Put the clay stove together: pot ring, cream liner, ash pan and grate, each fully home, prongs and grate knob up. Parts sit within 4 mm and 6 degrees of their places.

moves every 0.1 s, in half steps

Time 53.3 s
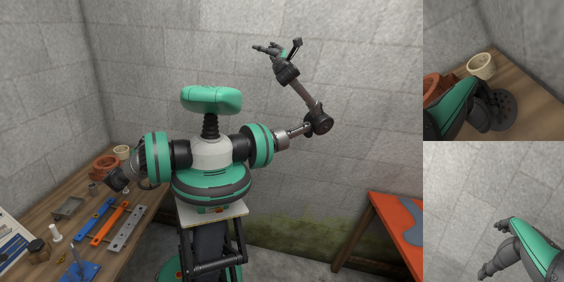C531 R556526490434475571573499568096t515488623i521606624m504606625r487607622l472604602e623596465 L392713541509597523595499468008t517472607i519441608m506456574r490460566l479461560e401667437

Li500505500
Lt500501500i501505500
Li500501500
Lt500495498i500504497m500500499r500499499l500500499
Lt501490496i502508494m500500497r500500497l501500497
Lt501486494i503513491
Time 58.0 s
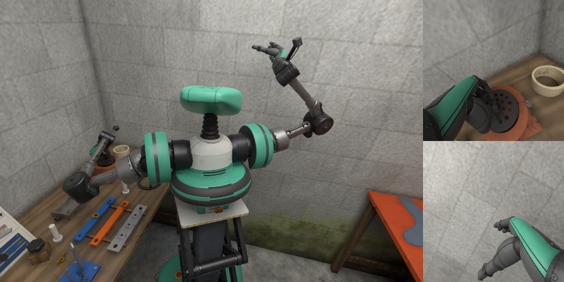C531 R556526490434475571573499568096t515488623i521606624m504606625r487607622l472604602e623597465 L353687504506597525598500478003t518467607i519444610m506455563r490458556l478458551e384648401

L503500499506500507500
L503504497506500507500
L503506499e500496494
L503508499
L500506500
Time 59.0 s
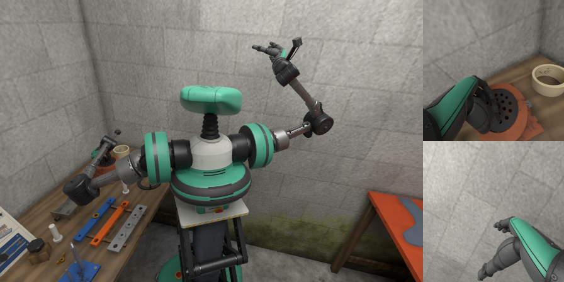C531 R556526490434475571573499568096t515488623i521606624m504606625r487607622l472604602e623597465 L353692504502596528598504478003t518467607i519444610m506455563r490458556l478458551e385649399

L501508498
L501508498
L500508500
L502506501
L502506501
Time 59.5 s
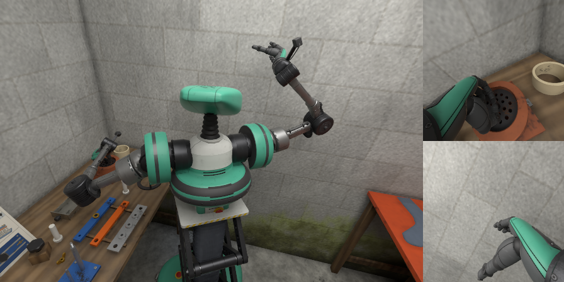C531 R556526490434475571573499568096t515488623i521606624m504606625r487607622l472604602e623596465 L353694504502596528598504478003t518467607i519444610m506455563r490458556l478458551e386650399

L501506498
L501508498
L500508500
L500508500
L500506500
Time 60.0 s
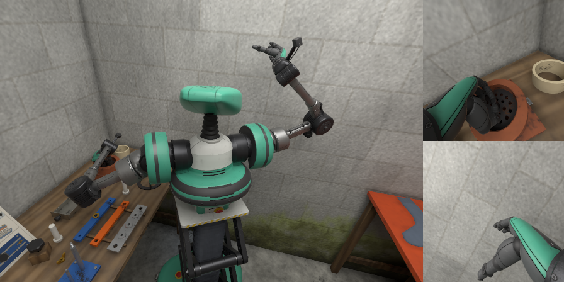C531 R556526490434475571573499568096t515488623i521606624m504606625r487607622l472604602e623596465 L353697504502596528598504478003t518467607i519444610m506455563r490458556l478458551e386651400

L501508498
L501508498
L501508498
hold
hold
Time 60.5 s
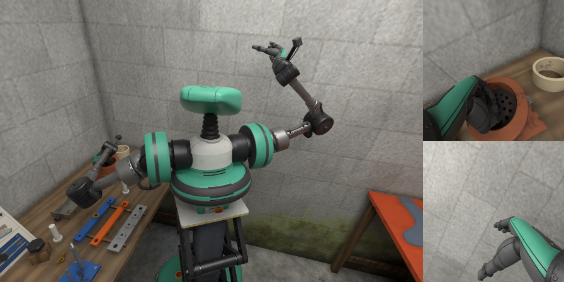C531 R556526490434475571573499568096t515488623i521606624m504606625r487607622l472604602e623596465 L353699504502596528598504478003t518467607i519444610m506455563r490458556l478458551e387652399

hold
hold
Lt501488493i504518486r500499500
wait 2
L502500501t500494497i502510494
Lt500500499i501500500r500501500
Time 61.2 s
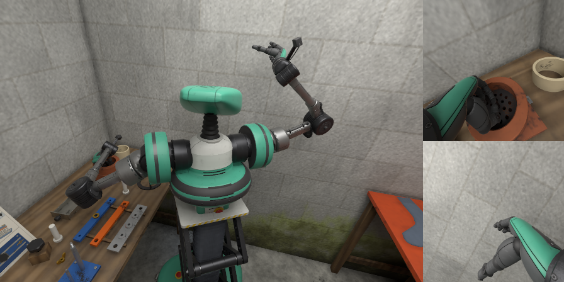C531 R556526490434475571573499568096t515488623i521606624m504606625r487607622l472604602e623596465 L353700504502596528598504478003t518467607i518444609m506455563r490457556l478458551e387653399

L500500500t500501500i500499500
Lt500502500i500498500
Lt500503500i500498499
L500498500t500503500i500498500
L500484500t500507501i499491499m500501504r500500503l500501503
L500468500t500503500i499493499m500502507r500501503
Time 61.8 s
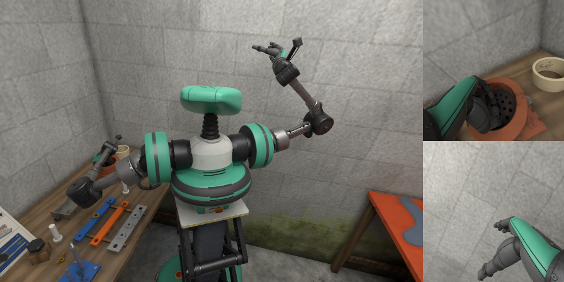C531 R556526490434475571573499568096t515488623i521606624m504606625r487607622l472604602e623597465 L353698504502596528598504478011t518473608i518439609m506456564r490458557l478458551e387652400

L501456498t500500499m500501508r500501507l501502506
L501456498t500497499m500500506l500501503
L502470501i500500499m500499504l501502503
Lr500500502l501501503
Lm500500502r500500502
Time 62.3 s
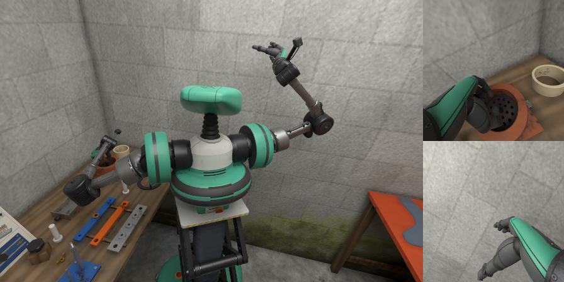C531 R556526490434475571573499568096t515488623i521606624m504606625r487607622l472604602e623596465 L353690504502596528598504478012t518472607i518434608m506456573r490459564l479461557e385649399

hold
Lr500500501l500500501
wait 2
Lt500505505i499492505m499499505r500500502
Lt500523514i499472509m498488524r499500513l500501504
Lt499545511i501454505m497454539r496477541l499493529
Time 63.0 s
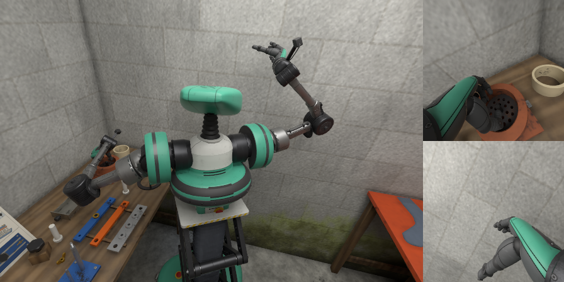C531 R556526490434475571573499568096t515488623i521606624m504606625r487607622l472604602e623596465 L353691504502596528598504478038t518486618i516415616m505451592r490460575l479462563e385649399

Lt497552497i504448494m498423528r494437545l494460545
Lt495539488i505466491m500427507r496419524l489421524
Lt498520487i503484492r500435497l491425496
Lr503469489l496459482
Lt501503497m500497498r502488493l502489490
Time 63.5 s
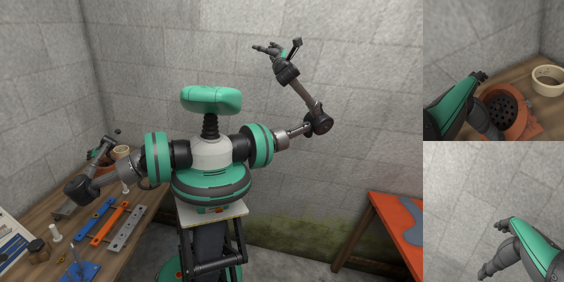C531 R556526490434475571573499568096t515488623i521606624m504606625r487607622l472604602e623596465 L353691504502596528598504478096t514535608i521371607m504370609r487372606l469380589e385649399

L499498502502500501500t501497503i500502502m500504503r501501502l503503503
L500494522512502496500t501490508i500508508m500510508r500509508e500504504
L500490543525502493500t500488509i500511510m500512510r500512509l501505504e505516509
L499490556532504491500i500511508m500505504r500505504
L499492556536504491500t500495503m500505503r500504503
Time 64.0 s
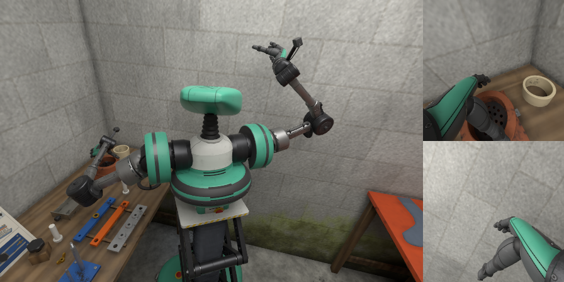C531 R556526490434475571573499568096t515488623i521606624m504606625r487607622l472604602e623597465 L353689513507590543597503477096t515523617i521383617m504380617r487381614l472386595e386652401

L499492560536504491500t500501500m500502501
L500490569536502491500t500506496m500502502r500502501
L502488585527502492500t500501499m500501501
L503490598516504493500t500495502i500501500m500502500
L503492603496504500500t500487505i500506502m500504500
